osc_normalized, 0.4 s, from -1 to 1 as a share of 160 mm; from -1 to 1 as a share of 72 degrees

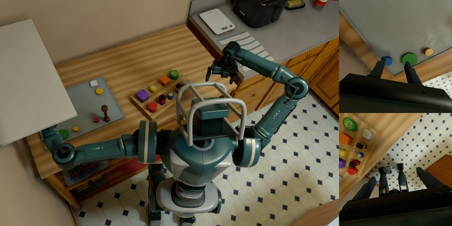R 386 -123 291, 1 0 -100, 0 -100 0, 110. L 213 701 87, 1 0 -100, -25 -97 0, 51. Base. Camera -431 215 1299, 52 -8 -85, 0 -100 10

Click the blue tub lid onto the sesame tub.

[0.000, 0.000, 0.000, 0.000, 0.000, 0.000, -1.00, -0.155, 0.164, -0.116, 0.002, -0.005, 0.026, 0.07, 0.000, 0.000, 0.000]
